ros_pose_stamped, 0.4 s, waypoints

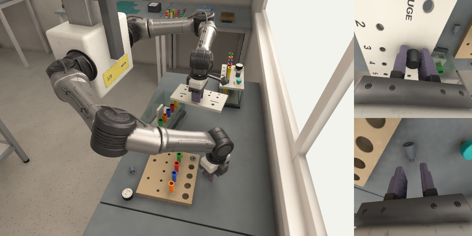R 610 -267 44, 0 0 -100, 55 84 0, 27. L 471 -1 176, 0 0 -100, -8 -100 0, 23. Base. Camera 636 -747 739, -24 70 -67, 94 33 1
right_pose: {position: {x: 0.6102, y: -0.2672, z: 0.0443}, orientation: {x: -0.285, y: -0.959, z: 0.002, w: 0.000}}
right_gripper: {position: 0.0269}
left_pose: {position: {x: 0.4706, y: -0.0010, z: 0.1757}, orientation: {x: 0.999, y: -0.038, z: 0.000, w: 0.001}}
left_gripper: {position: 0.0233}
base: {forward: 0.0000, left: 0.0000, turn_left: 0.000}

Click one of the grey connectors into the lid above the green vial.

right_pose: {position: {x: 0.6102, y: -0.2667, z: 0.0443}, orientation: {x: -0.285, y: -0.959, z: 0.002, w: 0.000}}
left_pose: {position: {x: 0.4155, y: -0.0115, z: 0.1779}, orientation: {x: 0.960, y: -0.281, z: 0.001, w: 0.001}}
left_gripper: {position: 0.0001}
base: {forward: 0.0000, left: 0.0002, turn_left: 0.000}
